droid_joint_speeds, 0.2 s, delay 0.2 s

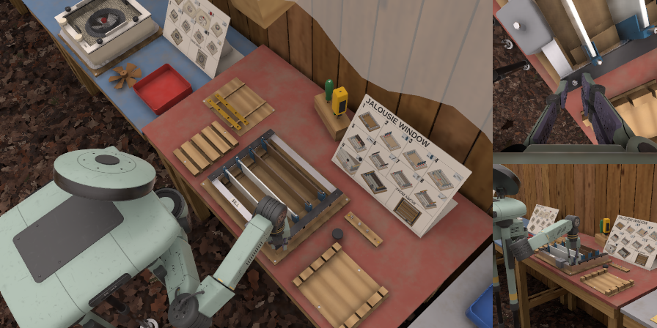R joints 117 103 -67 127 -66 99 -46, 449 -269 77, 1 -1 -100, 87 -49 1, 22. Torso joints 585. Base. Camera 140 -767 1520, 25 47 -85, 77 -63 -12

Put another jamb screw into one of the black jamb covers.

[-0.08, 0.07, 0.07, -0.15, 0.08, 0.07, -0.03, 0.81, 0.000, 0.000, 0.000, 0.00]
